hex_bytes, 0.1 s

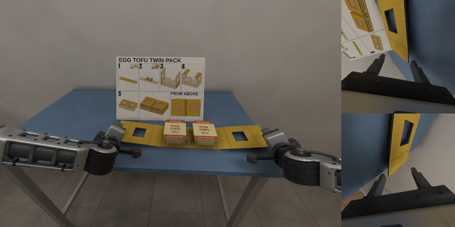R 358 365 377, 33 42 85, -46 -71 53, 70. L -211 363 408, -23 41 88, -51 72 -47, 70. Base. Camera 416, 0 55 83, 100 0 0

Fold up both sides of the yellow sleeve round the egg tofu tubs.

8088597E87B77E67D05E18037AA7E68437E68375DF800800800
